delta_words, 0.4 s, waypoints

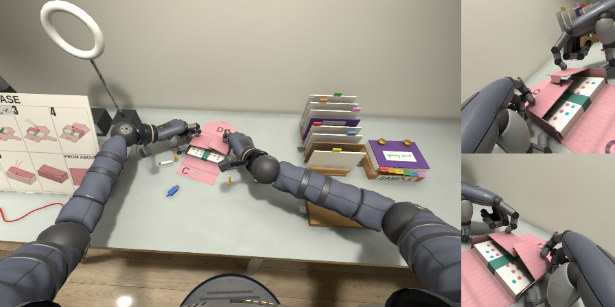R -19 578 434, -42 86 29, -12 -37 92, 36, tips 15 12 112, 15 82 114, 6 44 74, -10 40 66, -21 39 60. L -135 592 480, 49 87 9, -69 45 -57, 32, tips 16 -14 109, 16 -79 109, 6 -43 74, -10 -40 66, -21 -39 59. Base. Camera 1410, 0 81 59, 100 0 0

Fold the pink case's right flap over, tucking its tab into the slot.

R left 1 down 3 tipnear 3 ccw 1 close 1t500500500i499500500m500500500r500500500l501500500 L right 0 open 1t500500499i500500500m500500500r500500500l500500500 B500500500
